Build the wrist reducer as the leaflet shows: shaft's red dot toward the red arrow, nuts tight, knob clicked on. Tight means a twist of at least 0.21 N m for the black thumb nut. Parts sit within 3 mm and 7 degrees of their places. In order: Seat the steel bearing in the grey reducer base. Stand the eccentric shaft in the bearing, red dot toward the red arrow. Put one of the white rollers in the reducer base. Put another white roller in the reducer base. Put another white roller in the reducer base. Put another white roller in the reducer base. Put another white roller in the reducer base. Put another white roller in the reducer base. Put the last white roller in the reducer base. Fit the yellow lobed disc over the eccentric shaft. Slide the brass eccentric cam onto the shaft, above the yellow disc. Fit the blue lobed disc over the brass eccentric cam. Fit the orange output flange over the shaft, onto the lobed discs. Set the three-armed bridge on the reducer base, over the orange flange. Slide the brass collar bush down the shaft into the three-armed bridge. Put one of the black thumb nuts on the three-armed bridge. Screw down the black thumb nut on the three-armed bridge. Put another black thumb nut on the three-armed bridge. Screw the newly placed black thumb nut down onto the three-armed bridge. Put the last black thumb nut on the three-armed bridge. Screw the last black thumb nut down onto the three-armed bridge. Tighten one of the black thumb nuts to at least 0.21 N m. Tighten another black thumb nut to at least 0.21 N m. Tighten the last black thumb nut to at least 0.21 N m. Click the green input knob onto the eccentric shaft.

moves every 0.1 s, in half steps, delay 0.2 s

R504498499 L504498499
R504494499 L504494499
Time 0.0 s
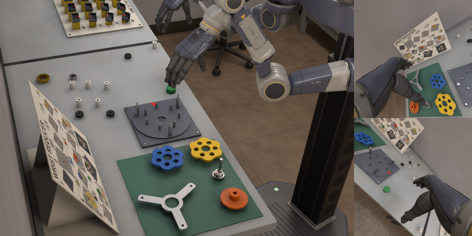C539 R507727662500600500416500445096t515488623i521606624m504606625r487607622l472604602e559742697 L513700545500600500584500555096t515512623i521394624m504394625r487393622l472396602e578713556

R502482500e500484500 L504484499e500484500
R502466500e500468498 L504468499e500468500
R504454499e498458498 L504454499e500456500
R504446499e494452501 L504448499e498448500
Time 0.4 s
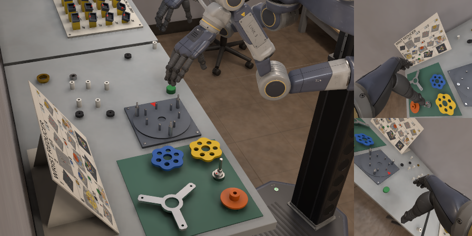C539 R507724662500600500416500445096t515488623i521606624m504606625r487607622l472604602e558740697 L513697545500600500584500555096t515512623i521394624m504394625r487393622l472396602e578711556

R504448499e496452501 L504450499e498450500
R504454499e500456500 L504454499e500454500
R504458499e500458500 L504456499e500458500
R502460500e500460500 L504458499e500460500
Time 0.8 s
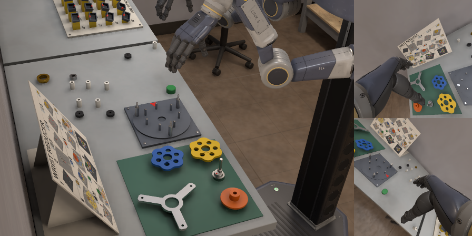C539 R507713662500600500416500445096t515488623i521606624m504606625r487607622l472604602e558730698 L513686545500600500584500555096t515512623i521394624m504394625r487393622l472396602e578700556

R502458500e500462500 L504458499e500460500
R504458499e500460498 L504458499e500460500
R504466499e503466497 L504466499e500466500
R504480499e507480496 L504480499e502480502
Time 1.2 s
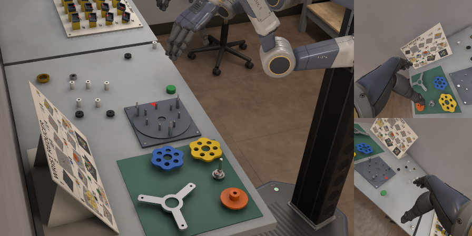C539 R507704662500600500416500445096t515488623i521606624m504606625r487607622l472604602e558720698 L513677545500600500584500555096t515512623i521394624m504394625r487393622l472396602e578691556

R504492499
hold
hold
hold
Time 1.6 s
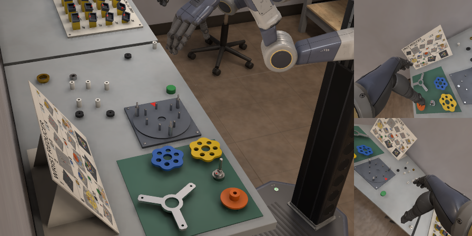C539 R507700662500600500416500445096t515488623i521606624m504606625r487607622l472604602e559715697 L513674545500600500584500555096t515512623i521394624m504394625r487393622l472396602e578686556

hold
B502498501
B507490504
B515479508
